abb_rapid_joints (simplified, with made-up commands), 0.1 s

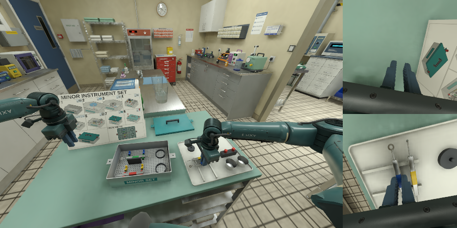R joints 76 57 -94 115 -104 79 -32, 395 -238 31, 1 -1 -100, 100 3 1, 9. L joints 103 44 -115 70 -76 78 107, 562 337 124, 1 0 -100, 99 -11 1, 16. Torso joints 431. Base. Camera 116 -19 517, 81 -18 -56, -22 -98 0
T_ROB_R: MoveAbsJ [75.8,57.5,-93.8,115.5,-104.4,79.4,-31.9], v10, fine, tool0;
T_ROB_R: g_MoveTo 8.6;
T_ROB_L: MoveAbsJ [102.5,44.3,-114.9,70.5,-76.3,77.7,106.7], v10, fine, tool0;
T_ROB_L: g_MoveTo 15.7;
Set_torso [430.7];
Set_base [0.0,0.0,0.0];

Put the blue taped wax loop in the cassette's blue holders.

T_ROB_R: MoveAbsJ [77.9,57.3,-92.1,116.5,-102.0,82.2,-31.1], v100, fine, tool0;
T_ROB_R: g_MoveTo 0.0;
